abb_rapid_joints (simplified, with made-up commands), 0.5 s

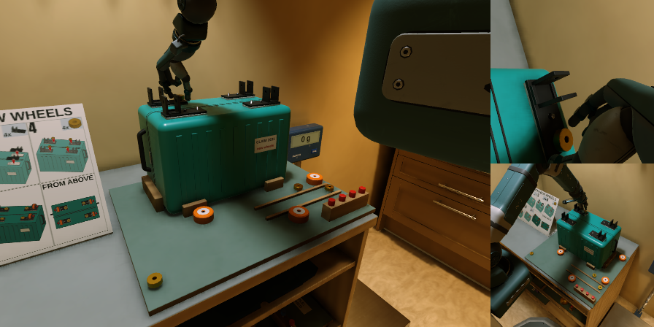R joints 1 53 85 2 -25, 737 -17 266, 9 -26 -96, 95 32 0, 26, tips 15 20 124, 15 78 125, 6 43 74. Torso joints 853. Base. Camera 57 334 399, 69 -60 -41, -65 -76 1
MoveAbsJ [1.4,53.0,85.5,1.8,-25.4], v10, fine, tool0;
g_MoveTo 25.8;
Set_thumb [15.1,19.8,123.8];
Set_index [15.4,78.0,125.1];
Set_middle [6.1,43.3,74.4];
Set_torso [852.6];
Set_base [0.0,0.0,0.0];

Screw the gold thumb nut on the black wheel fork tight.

MoveAbsJ [1.4,53.0,85.4,1.9,-25.3], v10, fine, tool0;
g_MoveTo 16.2;
Set_thumb [15.1,25.1,124.4];
Set_index [15.4,70.3,125.1];
Set_middle [6.1,43.2,74.7];
